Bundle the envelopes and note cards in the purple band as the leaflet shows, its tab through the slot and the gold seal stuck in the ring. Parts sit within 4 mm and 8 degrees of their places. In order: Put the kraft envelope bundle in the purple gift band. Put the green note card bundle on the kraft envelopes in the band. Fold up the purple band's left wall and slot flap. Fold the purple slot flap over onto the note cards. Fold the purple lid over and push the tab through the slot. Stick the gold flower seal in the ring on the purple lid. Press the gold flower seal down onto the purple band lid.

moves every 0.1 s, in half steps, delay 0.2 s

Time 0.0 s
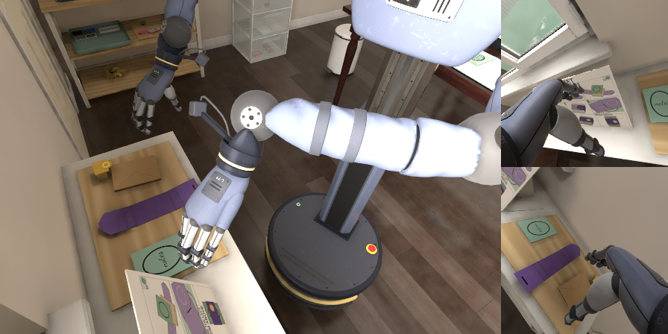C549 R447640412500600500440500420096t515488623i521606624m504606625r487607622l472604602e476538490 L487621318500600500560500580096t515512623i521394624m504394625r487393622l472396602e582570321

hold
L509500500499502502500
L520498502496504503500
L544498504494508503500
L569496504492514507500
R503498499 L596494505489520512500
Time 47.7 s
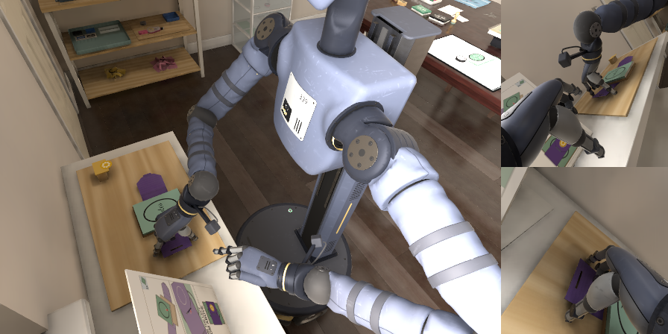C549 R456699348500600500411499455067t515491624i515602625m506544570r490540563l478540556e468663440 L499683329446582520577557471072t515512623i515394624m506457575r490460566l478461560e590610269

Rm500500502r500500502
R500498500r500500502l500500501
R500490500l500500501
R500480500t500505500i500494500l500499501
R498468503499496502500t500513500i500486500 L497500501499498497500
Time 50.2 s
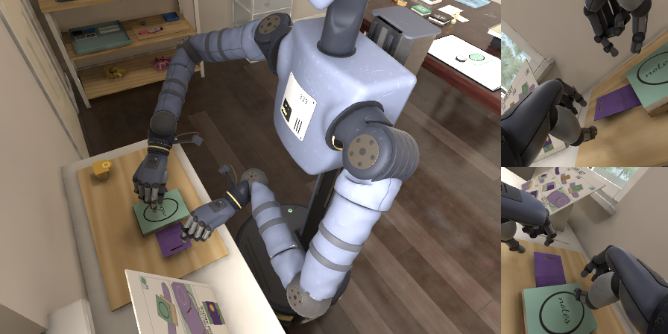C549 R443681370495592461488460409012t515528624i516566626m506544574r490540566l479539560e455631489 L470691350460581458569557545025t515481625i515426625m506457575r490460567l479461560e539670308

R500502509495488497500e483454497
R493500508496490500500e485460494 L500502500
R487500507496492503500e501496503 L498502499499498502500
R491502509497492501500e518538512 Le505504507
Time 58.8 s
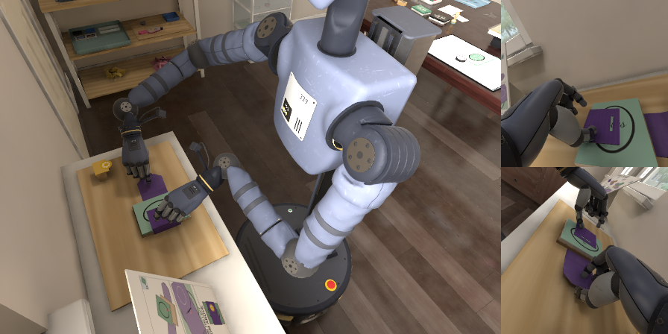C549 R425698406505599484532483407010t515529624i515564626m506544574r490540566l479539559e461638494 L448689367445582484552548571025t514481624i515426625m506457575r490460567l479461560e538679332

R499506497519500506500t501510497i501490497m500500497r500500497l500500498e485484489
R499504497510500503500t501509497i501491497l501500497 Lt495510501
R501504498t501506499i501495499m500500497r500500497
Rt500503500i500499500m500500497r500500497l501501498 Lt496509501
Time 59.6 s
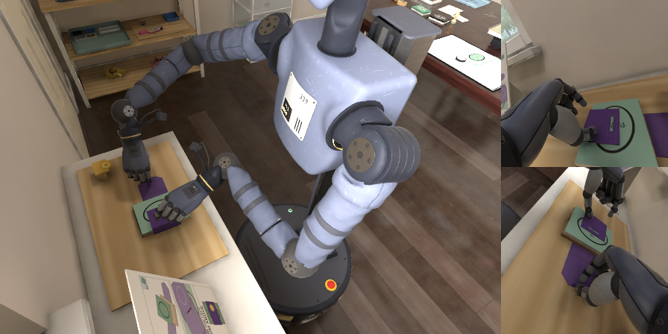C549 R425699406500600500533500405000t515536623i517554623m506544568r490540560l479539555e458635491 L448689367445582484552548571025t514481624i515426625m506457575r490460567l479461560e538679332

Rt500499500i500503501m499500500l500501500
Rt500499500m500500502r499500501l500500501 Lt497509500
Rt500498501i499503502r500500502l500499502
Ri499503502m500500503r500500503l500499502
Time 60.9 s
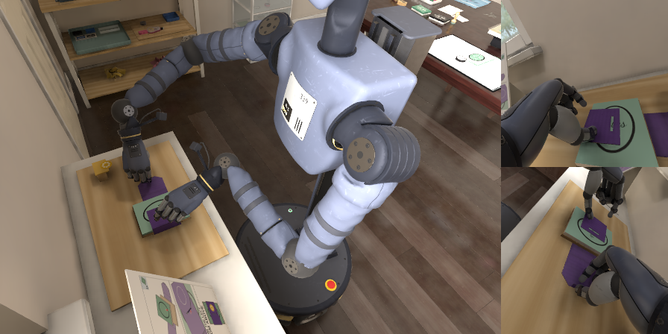C549 R426698406500600500533500405000t515535624i516554624m506544572r490541564l479540558e458634491 L448689367445582484552548571025t515481625i515426625m506457575r490460567l479461560e538679332

R496502503496500500500t500494500i499511501m500500502l500500501
R497500505489500496500i499510501
R495498509477500492500i499508501
R493498512466500488500t501503500i499500500
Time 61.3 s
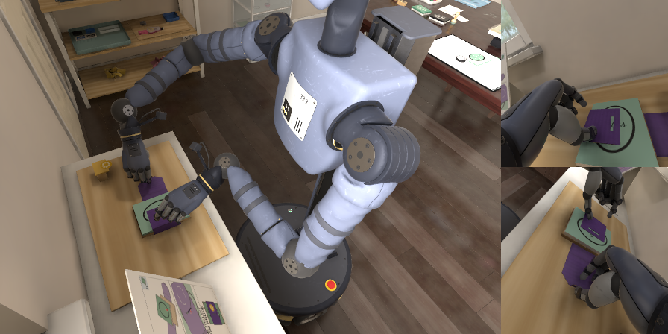C549 R425698407501600497533497406009t515529624i516563625m506544574r490541566l478539559e459635492 L448689367445582484552548571025t515481625i515426625m506457575r490460567l479461560e538679332

R493496517452500483500t501508499i501492499m500500498r500500499l501500499
R492498518444500481500t501512497i502488497m500500497r500500497l501500497 Lt497509500
R492500518442500481500t501510497i502490497m500500497
R494502515448500482500t500506498i500494498m500500497r500500497l500500497
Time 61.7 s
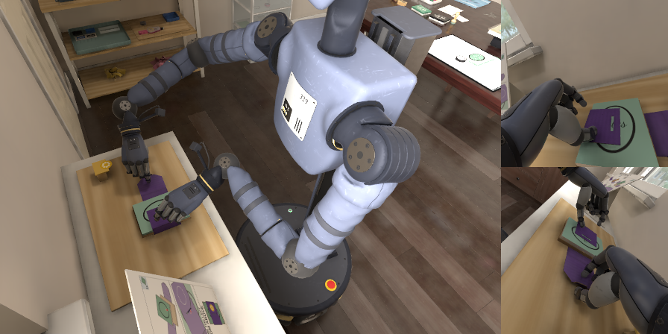C549 R425697409511594469531467411004t516534624i516562625m506544573r490541565l479539559e465642495 L448689367445582484552548571025t515482625i515426625m506457575r490460567l479461560e538679332

R494502510459500487500t499492502i498507502m500500503r500500503l500500503
R497502505475500491500t499495502i499504502m500500502r500500502l500500503e503518483
R499502502489500496500t499492502i499506502m500500502l500499502 Lt497508500
Rm500500501r500500501l500500501
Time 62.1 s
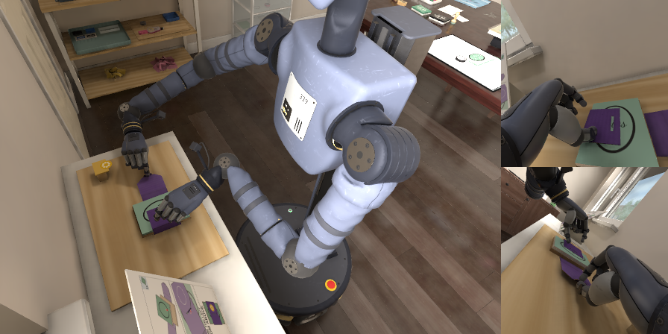C549 R424696411521576439525435428000t515536623i516559624m507544573r491540564l479539558e468649491 L448689367445582484552548571025t515482624i515426625m506457575r490460567l479461560e538679332

Rt500497501l500500501
hold
R498500499503500499500
R499500497511500501500
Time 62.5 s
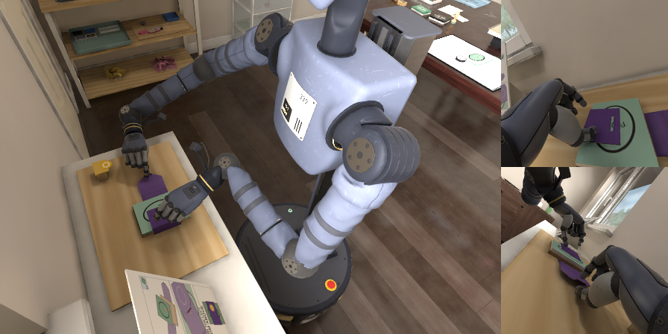C549 R424696411522574436525433430006t515532624i515562625m507544574r491541566l479539559e468650491 L448689367445582484552548571025t515482624i515426625m506457575r490460567l479461560e538679332

R500500496521500507500
R502500492534500512500t500498501
R504502489546500516500 Lt497507500
R505502487552500518500t500497501
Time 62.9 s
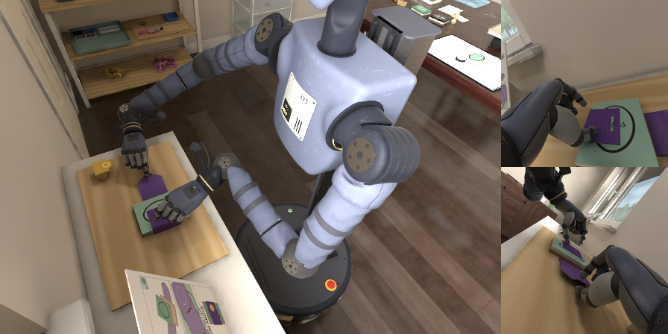C549 R424697410519582445527442423005t515533624i515562625m507544574r491541566l479539560e467646494 L448689367445582484552548571025t515482624i515426625m506457575r490460567l479461560e538679332

R505504487554500519500t500496501 Lt497507501
R505506487552500518500t500495501e468456491
R505506487544500515500
R506504485531500510500t500495501
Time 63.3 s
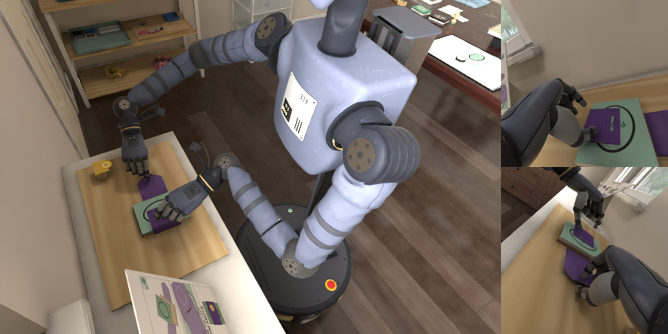C549 R424698409507598481532480408005t515534624i515562625m507544574r491541566l479539560e461636494 L448689367445582484552548571025t515481624i515426625m506457575r490460567l479461560e538679332

R506504485519500506500t500495500 Lt497507500
R505504487511500504500t500498500
R505504487507500504500t500502500
R506504490
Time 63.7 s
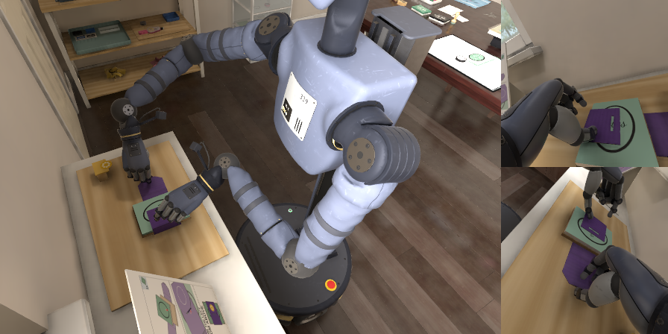C549 R425698406499600502533502406009t515528625i516560624m507544574r491541566l479539560e457633491 L448689367445582484552548571025t515481624i515426625m506457575r490460567l479461560e538679332

R504504493503500499500t500504499i499505502
Ri499506502
Rt501503499i499507502 Lt497507500
R501506498i499508502
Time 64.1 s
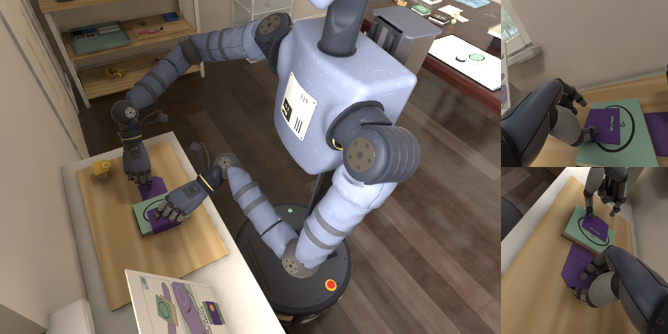C549 R426698405498600505532506406006t515530625i516558624m507544574r491541566l479539560e456633490 L448689367445582484552548571025t515481624i515426625m506457575r490460567l479461560e538679332

Lt497506501
Rt500502500i498509502
hold
R501506498497500498500i498510503
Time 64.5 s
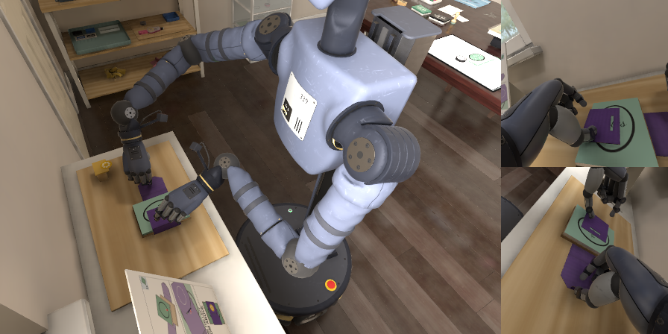C549 R426698405498600505533506406005t515531624i516559625m507544574r491541566l479539560e456633490 L448689367445582484552548571025t515481624i515426625m506457575r490460567l479461560e538679332

R500506496492500498500i498511502
R501506494490500497500
R503506495490500497500 Lt497507500
R502506497491500495500i499508501
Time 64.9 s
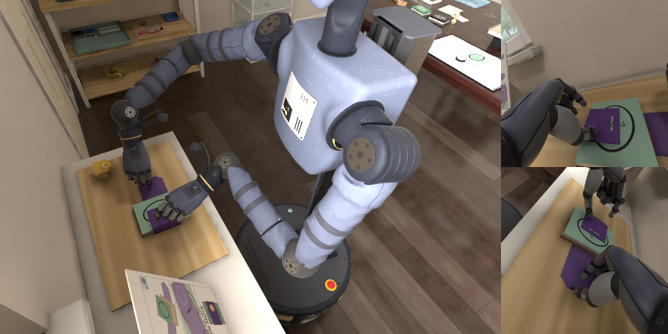C549 R426698405499600502532502405006t515532624i515562626m507544574r491541566l479539560e457634490 L448689367445582484552548571024t515481625i515426625m506457575r490460567l479461560e538679332

Ri499505501
hold
Rt501502499i500499500
Ri500497499
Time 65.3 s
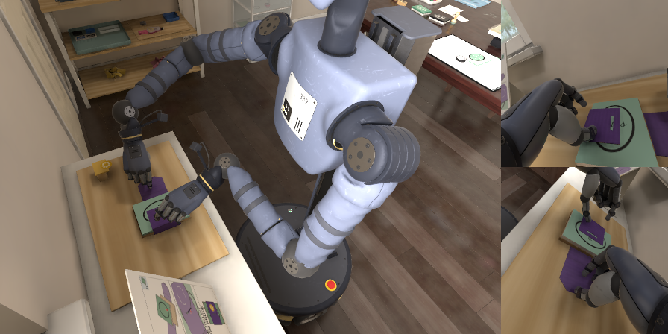C549 R427698404501600498532497405011t515531625i514569627m507544574r491541566l479539560e458635491 L448689367445582484552548571024t515481624i515426625m506457575r490460567l479461560e538679332

Ri500496499 Lt497507500
Ri500495499
R499504502i500496500
R497504505500500500500i500496499
R493504512497500498500t501501500
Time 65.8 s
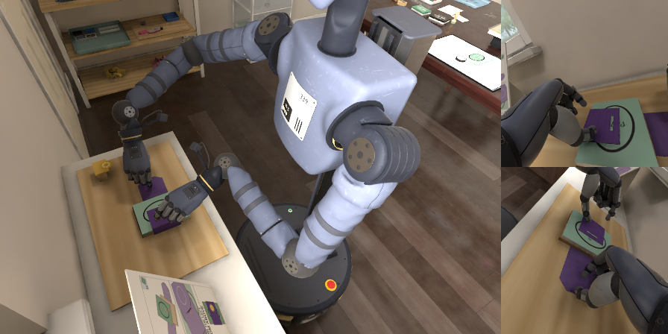C549 R427698404501600498532498405008t515532624i515565626m507544574r491541566l479539560e458635491 L448689367445582484552548571025t515481624i515426625m506457575r490460567l479461560e538679332

R491502520490500497500i500497499 Lt497507501
R489500524477498492500t500499501i500499500
R490498522462498486500t500498501
R491496520451500482500
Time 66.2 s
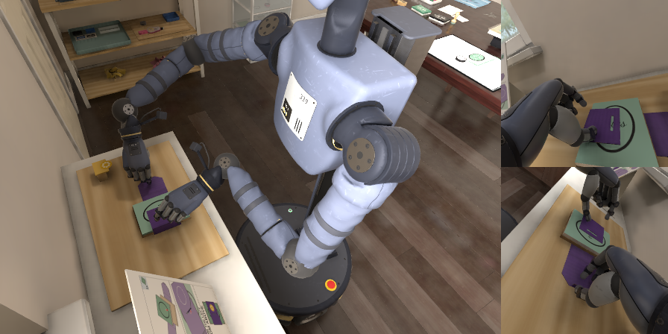C549 R425698408504599489533489406005t516533624i515562625m507544574r491541566l479539560e460636494 L448689367445582484552548571025t515481624i515426625m506457575r490460567l479461560e538679332

R490498517442502481500t499498500
R492500514442500481500i500501500e522544489
R494502510448500482500
R495502504464500487500 Lt497507500
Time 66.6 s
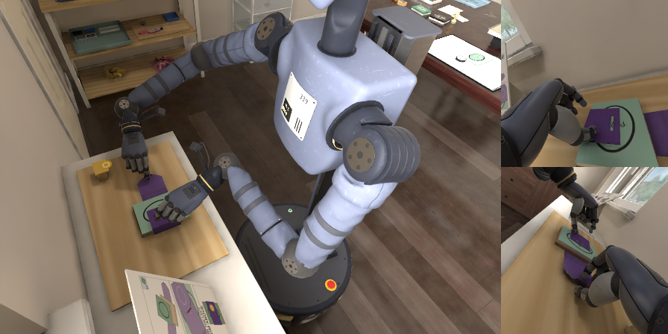C549 R424697410517586452528449419006t515532624i515562625m507544574r491541566l479539560e466644495 L448689367445582484552548571024t515481625i515426625m506457575r490460567l479461560e538679332

R499502502479500493500
R500502500490500497500
Rt500499501
Rt500498501
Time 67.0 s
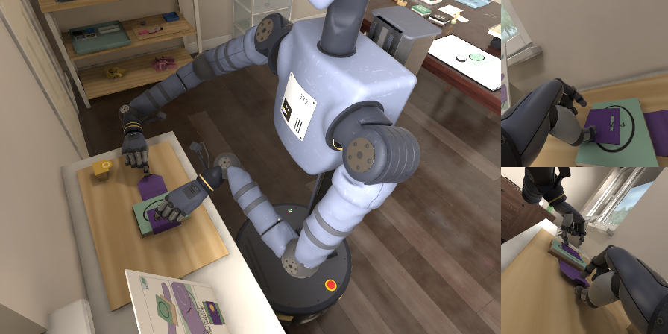C549 R424696411521575437524433430006t515532624i515562625m507544574r491541566l479539560e468649491 L448689367446582484552548571025t515481624i515426625m506457575r490460567l479461560e538679332

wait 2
R500502496t501498500
R502502492
R504502489
R506500485
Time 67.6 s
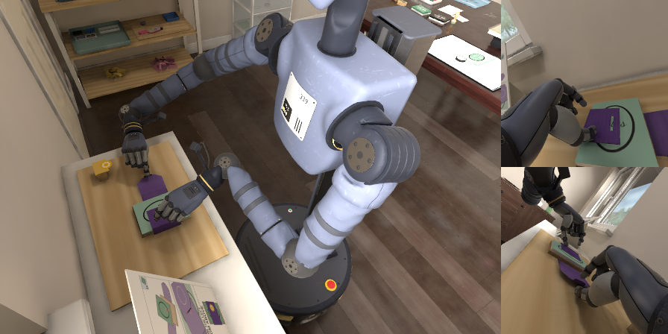C549 R424696410521575437524433430007t515531624i515562625m507544574r491541566l479539560e468649491 L448689367445582484552548571025t515481624i515426625m506457575r490460567l479461560e538679332

R506500485t500498501
R503500490
R503500495
hold
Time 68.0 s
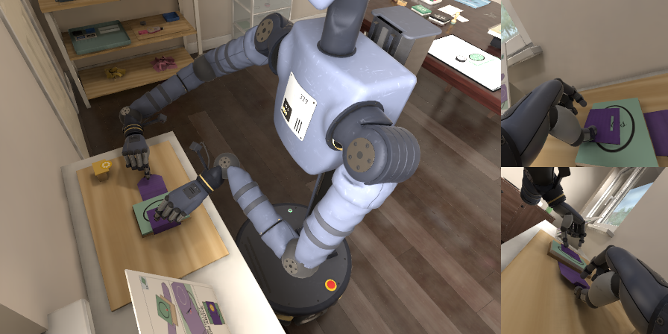C549 R425696408522575437525433430008t515531625i515562625m507544574r491541566l479539560e468650491 L448689367445582484552548571025t515481624i515426625m506457575r490460567l479461560e538679332

hold
R500500496
R503496490t501500500
R506486485t500501500
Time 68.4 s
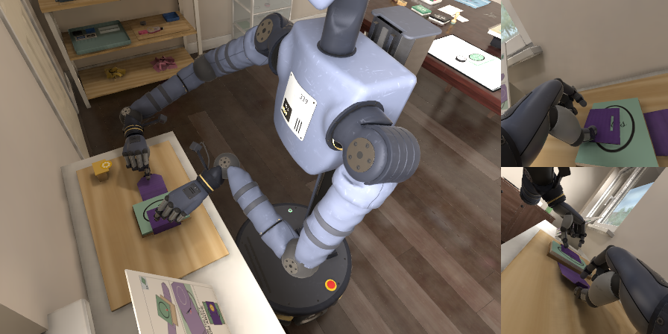C549 R425696407522575437524433430008t515530625i515562625m507544574r491541566l479539560e468650491 L448689367445582484552548571025t515481624i515426625m506457575r490460567l479461560e538679332

R507476483
R509466480
R511458476
R514458471498500499500e496486511
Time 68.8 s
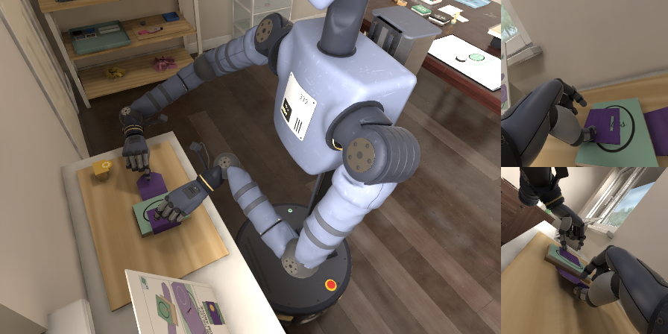C549 R427692404522575437524433430008t515531625i515562625m507544574r491541566l479539560e468649493 L448689367446582484552548571025t515481624i515426625m506457575r490460567l479461560e538679332

R516460468497500498500e496488507
R519466462497500498500e497496501
R522472457494500499500e498504495
R524482454492500498500t500501499
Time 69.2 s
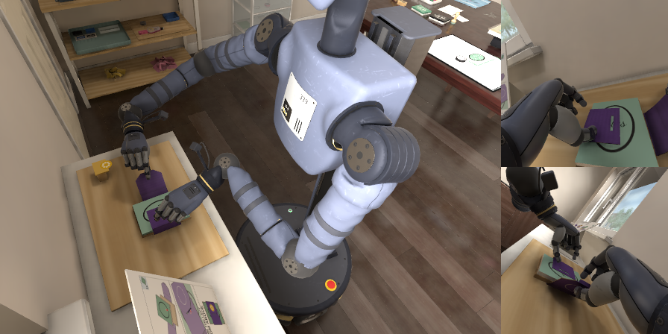C549 R430683398522574436524432430008t515531625i515562625m507544574r491541566l479539560e467647494 L448689367446582484552548571025t515481624i515426625m506457575r490460567l479461560e538679332

R525490452490500497500
R523502455490500497500
R521512459490500497500
R512520470490500497500
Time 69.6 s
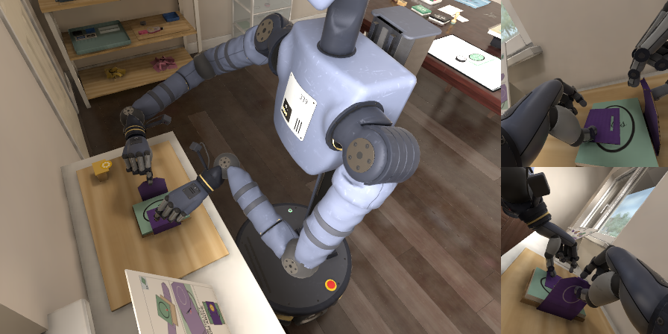C549 R436680388524569432523428435007t515531624i515562625m507544574r491541566l479539560e468650490 L448689367446582484552548571025t515481624i515426625m506457575r490460567l479461560e538679332

R506526485493500496500e515532477
R498530503
R493530517t500499501
R487528523
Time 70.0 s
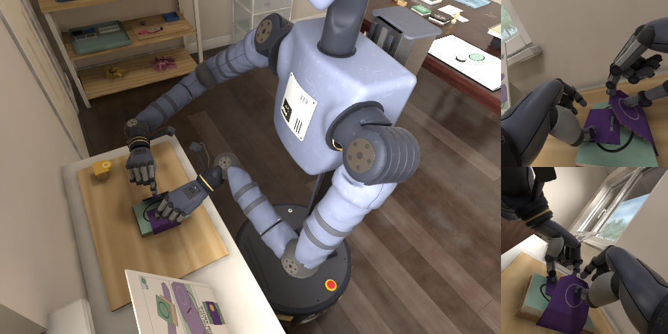C549 R438684382525565428521424439006t515532624i515562625m507544574r491541566l479539560e470656486 L448689367446582484552548571025t515481624i515426625m506457575r490460567l479461560e538679332

R487528523503500502500t500494501i500504500
R489524519511500504500t500493500
R492522514518500505500t500491501 Lt498506500
R494516506523500508500t500495500 Lt498506501
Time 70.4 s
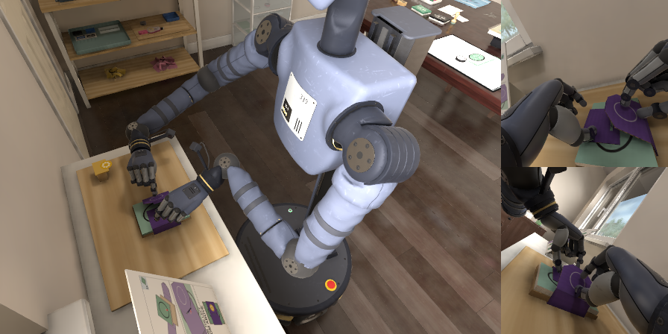C549 R436690387524566429522425438007t515533624i516564625m507544574r491541566l479539560e471656486 L448689367445582484552548571025t515481624i515426625m506457575r490460567l479461560e538679332

R495510502526500510500t499500500
R498508499521500507500t500502500i499500500
R500508496511500504500t500502500
R501506494
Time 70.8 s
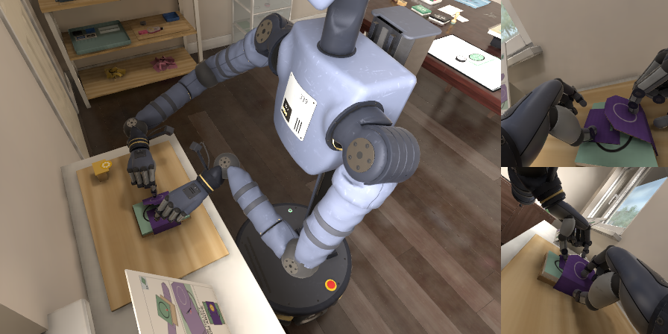C549 R434693389520579442526438426015t515526625i515567625m507544574r491541566l479539560e468652488 L448689367445582484552548571024t515481625i515426625m506457575r490460567l479461560e538679332

R503504495502500501500i500499500
hold
Lt498507500
hold
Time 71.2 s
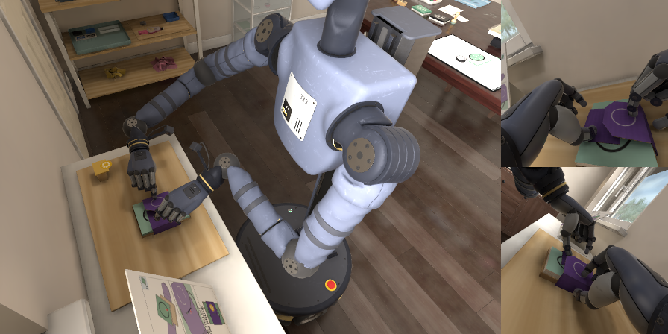C549 R435694388519581444527441424013t515527625i515567625m507544574r491541566l479539560e468652488 L448689367446582484552548571024t515481625i515426625m506457575r490460567l479461560e538679332

hold
L499506497
L499504497
Ri500499500 L495502497
L491500500500502500500
L486500501
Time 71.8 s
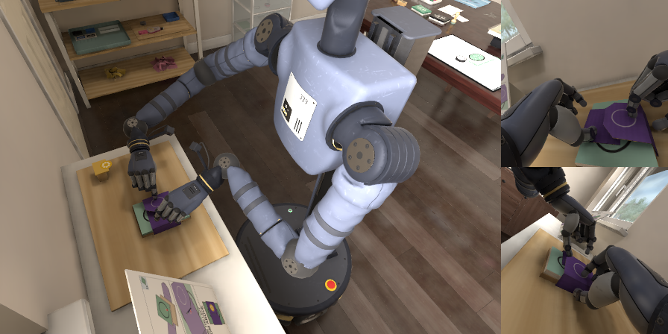C549 R435694388519581444527441424013t515527625i515566626m507544574r491541566l479539560e468652488 L448689367446582484552548571026t514483624i515426625m506457575r490460567l479461560e538679332

L481502501498502499500
L482502504498502499500t501502500
R497502501i500499499 L487502507t502501500
R498502503 L491502509t502500500
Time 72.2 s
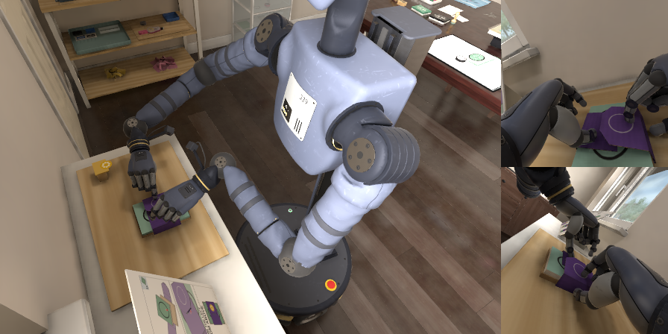C549 R435694388519581444527441424013t515527625i515566626m507544574r491541566l479539560e468652488 L444689368446583485553548570028t513485624i515426625m506457575r490460567l479461560e536679333

R497500505 L493502508
R497500505 L493500508t502499500
R497500505 L495500509
R497500505 L496500507t502498500
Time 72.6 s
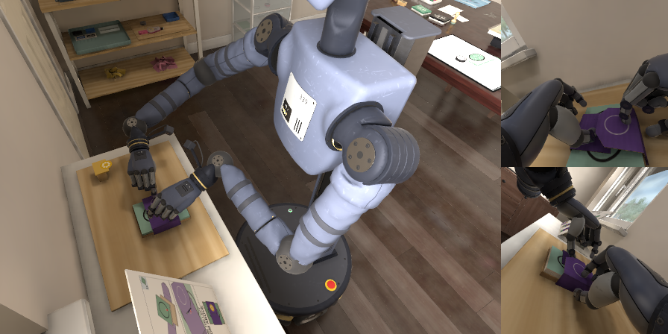C549 R434694389519581444527441424013t515527625i515565625m507544574r491541566l479539560e468652488 L443689369446583485553548570028t514484624i515426625m506457575r490460567l479461560e535678334

R498502503500502500500i500501501
L499500502
Lt502498500
hold
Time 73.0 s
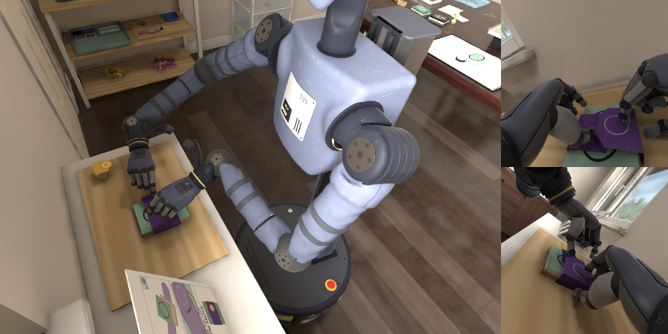C549 R434694390518581444526441424013t515527625i515566625m507544574r491541566l479539560e468652489 L442689370446583485553548570026t514483624i515426625m506457575r490460567l479461560e534678335

Lt502498501
Ri500501500
R501500498
L499500497t502499500
R502500497 L500500496t502500500
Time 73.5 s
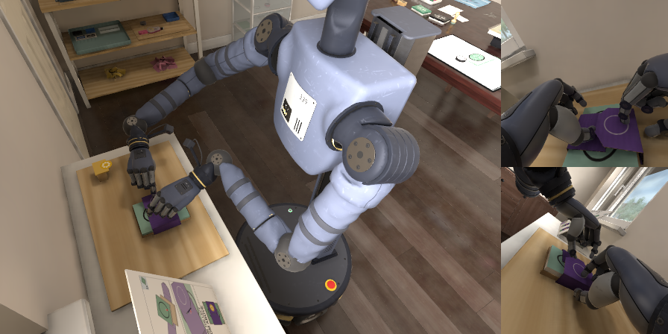C549 R434694390518581444526441424013t515527625i515566625m507544574r491541566l479539560e468652489 L442689370446583485553548570024t515481625i515426625m506457575r490460567l479461560e534678335

L503502495
R502502497 L503502495e500498488
L503500495
Lt500501499
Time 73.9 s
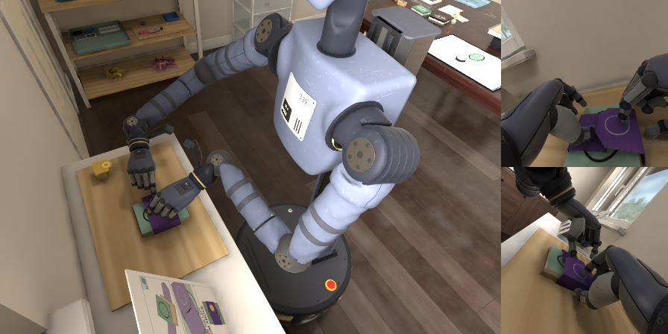C549 R434694390518581444526441424013t515527625i515567625m507544574r491541566l479539560e468652489 L443689370446583485553548570024t517480625i515426625m506457575r490460567l479461560e534678334

hold
Ri499499500 Lt499501499
hold
L500502500500502500500t498501500
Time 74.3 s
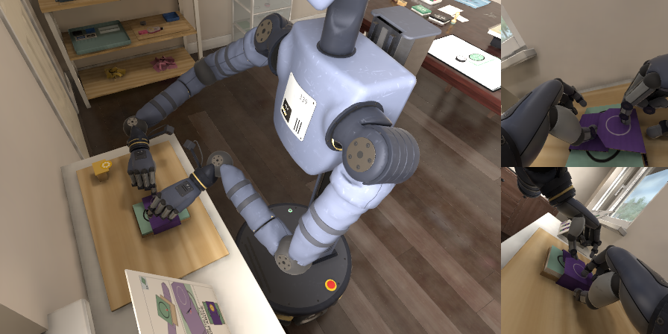C549 R434695389518581444526441424013t515527625i515567626m507544574r491541566l479539560e468652489 L443689369446583485553548570024t517480624i515426625m506457575r490460567l479461560e534678334

Ri500499500
Lt499502500
Lt499501500
L501500498t499501501
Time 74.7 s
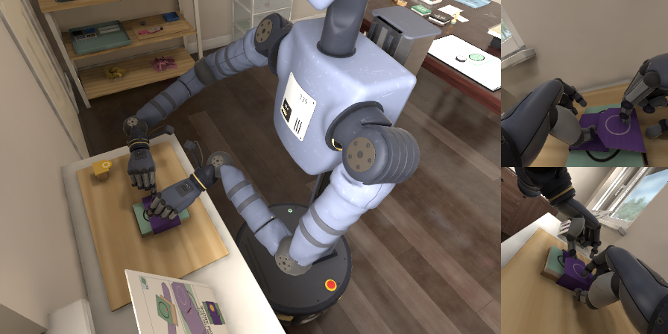C549 R434695389519581444526441424013t515527625i515567626m507544574r491541566l479539560e468652489 L443689369445583485554548569025t515481624i515426625m506457575r490460567l479461560e534678333

Ri500498499 L502500497
L503500495
L505500491
Ri500499500 L506502490
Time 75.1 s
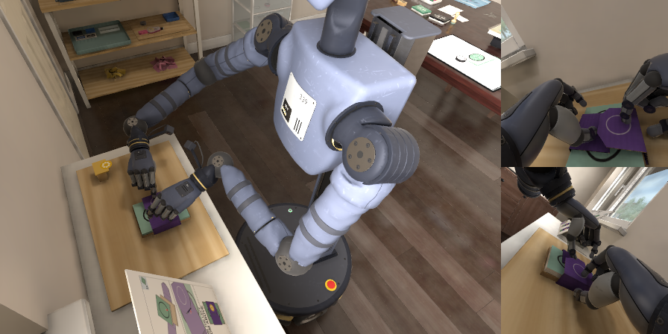C549 R434695389518581444526441424013t515527625i515566625m507544574r491541566l479539560e468652489 L443689369445583485554548569025t515482625i515426625m506457575r490460567l479461560e535678333

L507504492
L504506493
L504506493
L502504492
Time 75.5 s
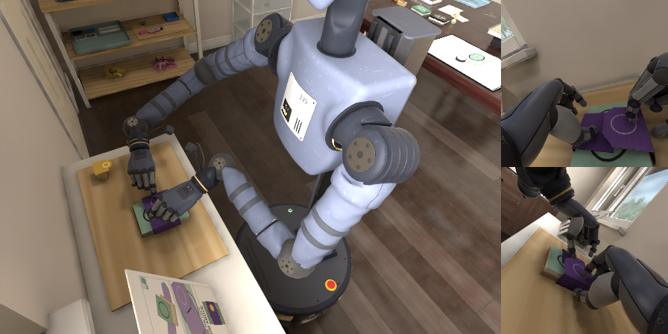C549 R434694389518581444526441424013t515527625i515566625m507544574r491541566l479539560e468652489 L444690367445582485554548569024t516480625i515426625m506457575r490460567l479461560e536678331

R501500498 L502504492t497502500
L501504494
L500504496t497503499
L500504496t497503499
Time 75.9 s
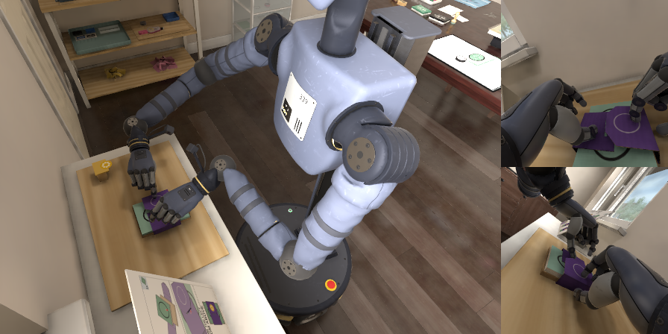C549 R435694389518581444526441424013t515527625i515566625m507544574r491541566l479539560e468652489 L445690366445583485554548569023t516480625i515426625m506457575r490460567l479461560e537678330

Ri501500500 Lt497504500
hold
Lt497504501
hold
